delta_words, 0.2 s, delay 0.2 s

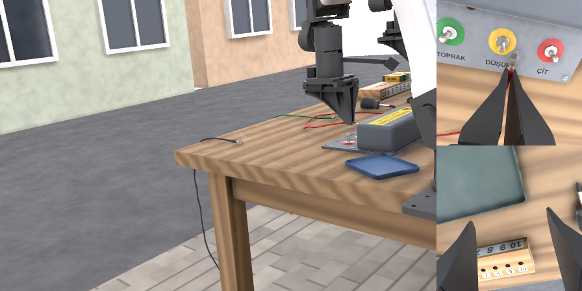R 547 132 1246, 2 100 -1, -77 1 -63, 75. L 258 207 929, 0 100 0, -72 0 -69, 5. Camera 252, -3 24 97, 99 11 0

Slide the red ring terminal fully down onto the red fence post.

L left 23 down 1 near 20 tipaway 0 close 5
